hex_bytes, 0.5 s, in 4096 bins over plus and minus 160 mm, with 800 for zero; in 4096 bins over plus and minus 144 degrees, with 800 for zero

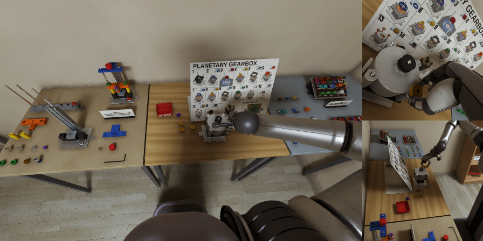R 207 540 330, -1 100 0, 26 1 96, 10, tips 13 23 104, 13 56 105, 6 37 59, -9 34 53. Base. Camera 669, 0 83 55, 100 0 0

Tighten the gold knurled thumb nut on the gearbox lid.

7FA8037FF7FA803B92FFF8008008008008008008018017D38008017E0800800801
